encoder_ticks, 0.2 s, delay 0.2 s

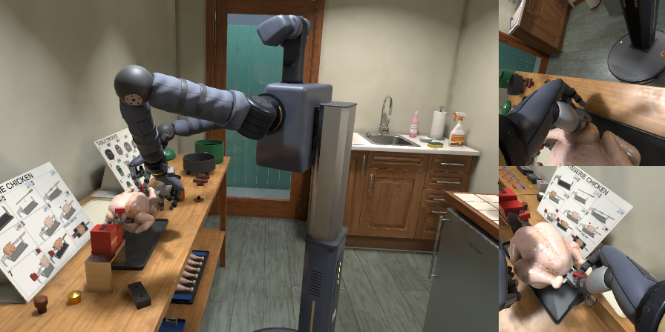R joints 77 -2 -93 65 83 -43 19, 537 206 174, -21 16 -97, 61 79 0, 0, tips 15 38 124, 16 56 125, 7 45 63, -10 43 56, -22 42 51. L joints -62 128 25 120 -64 25 103, 392 234 130, 23 14 -96, 29 94 21, 12, tips 15 -28 124, 15 -65 126, 6 -44 74, -10 -40 66, -21 -39 60. Torso joints 825. Base. Camera -394 1114 613, 45 -85 -27, -88 -48 4
2927,2025,993,2785,2987,1558,2266,0,15,38,124,16,56,125,7,45,63,-10,43,56,-22,42,51,1348,3505,2334,3410,1320,2334,3215,12,15,-28,124,15,-65,126,6,-44,74,-10,-40,66,-21,-39,60,825,0,0,2048

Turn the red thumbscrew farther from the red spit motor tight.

2922,2020,994,2773,2990,1558,2256,0,16,50,120,18,44,121,7,45,63,-10,43,56,-22,42,51,1338,3497,2349,3390,1339,2352,3194,12,15,-28,124,15,-66,126,6,-44,74,-10,-40,65,-21,-39,60,825,0,0,2048
